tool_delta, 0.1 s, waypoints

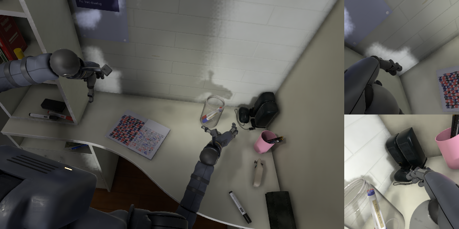R 294 856 605, -13 37 92, 99 0 14, 96, tips 15 -27 114, 21 121 114, 4 122 116, -13 122 112, -29 119 91. L -225 607 572, 0 100 0, -8 0 -100, 96, tips 15 12 123, 23 -106 124, 6 -106 125, -10 -40 67, -21 -39 59. Camera 957, 7 79 61, 100 -9 0

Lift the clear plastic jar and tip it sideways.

R501500517500499500500t500501501m500499500r500498502l500498502 L500500500t500500500i499500500m500500500r500500500l500500500
